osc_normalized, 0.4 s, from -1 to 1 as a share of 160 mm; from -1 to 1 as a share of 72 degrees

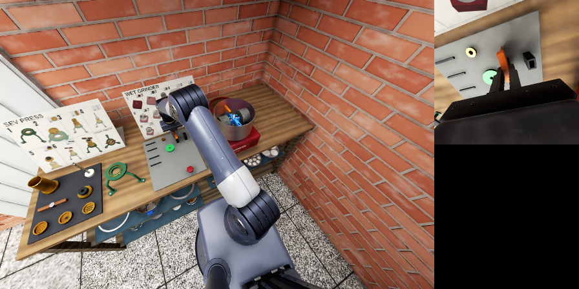R 623 202 73, 0 0 -100, 14 -99 0, 13. Base. Camera 11 132 757, 55 -18 -81, -31 -95 0

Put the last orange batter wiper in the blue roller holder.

[-0.007, -0.002, 0.225, 0.000, 0.000, -0.003, 1.00, 0.000, 0.000, 0.000]
